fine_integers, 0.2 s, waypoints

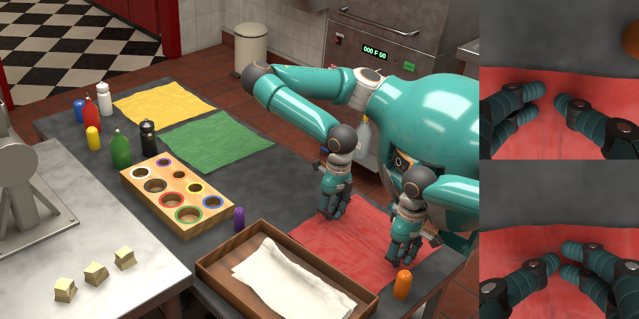R 377 -82 17, -1 0 -100, -100 5 1, 0, tips 0 -8 145, 12 10 146, -12 7 146. L 390 130 17, 1 -1 -100, 100 -5 1, 10, tips 0 4 145, 12 -20 146, -12 -26 146. Base. Camera 1233 515 902, -55 -61 -57, -75 66 0
37655,-8221,1730,21632,-22683,-24,0,0,-789,14532,1151,992,14636,-1151,698,14645,38983,13018,1711,22689,21583,-8,974,0,389,14515,1152,-1984,14622,-1152,-2607,14633,0,0,0

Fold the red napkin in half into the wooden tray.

37656,-8219,1727,21631,-22681,-25,0,0,-333,14530,1151,592,14636,-1151,193,14646,39004,13025,1729,22693,21583,-15,0,0,-228,14208,1151,-1404,14524,-1151,-1996,14529,-3,36,5
